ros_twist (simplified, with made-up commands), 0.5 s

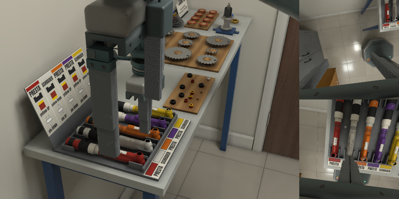R 501 125 943, 0 0 -100, 1 -100 0, 1. L 360 500 1252, 0 0 -100, 0 -100 0, 128. Base. Camera 180 886 1542, 32 -79 -53, -92 -38 1

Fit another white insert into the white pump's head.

right_twist: {linear: {x: 0.000, y: -0.001, z: -0.054}, angular: {x: 0.00, y: 0.00, z: -0.14}}
right_gripper: {position: 0.000}
left_twist: {linear: {x: 0.000, y: 0.000, z: 0.000}, angular: {x: 0.00, y: 0.00, z: 0.00}}
left_gripper: {position: 0.128}
cmd_vel: {linear: {x: 0.000, y: 0.000}, angular: {z: 0.000}}
